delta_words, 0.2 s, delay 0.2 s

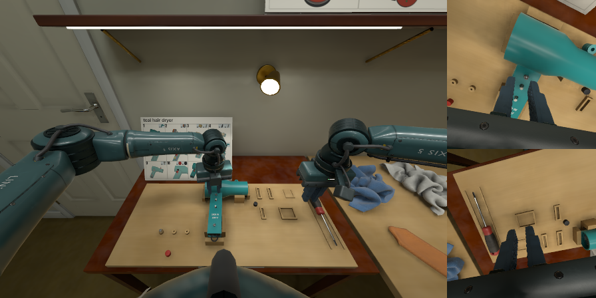R 251 375 256, 0 100 1, -100 0 0, 14. L -34 448 335, -3 100 0, 99 3 16, 21. Base. Head 0 38. Camera 1288, 0 61 79, 100 0 0

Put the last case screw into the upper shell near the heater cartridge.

R right 0 L left 39 up 11 near 21 tipaway 1 ccw 34
